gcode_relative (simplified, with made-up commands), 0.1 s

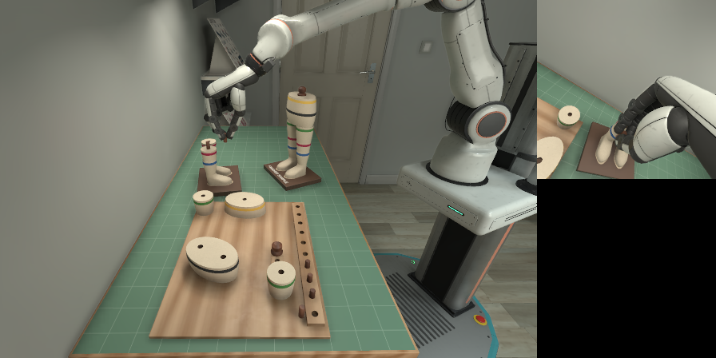R 724 -285 209, 6 -2 -100, 90 -44 6, 0, tips 22 55 176, 34 74 178, 9 76 178, -14 60 80, -31 59 72. Base. Camera 910 464 492, -34 -79 -50, -92 39 1

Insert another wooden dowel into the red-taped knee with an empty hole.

G91 G1 X5.3 Y-22.9 Z1.0 A0.0 B0.0 C0.0 S0.6
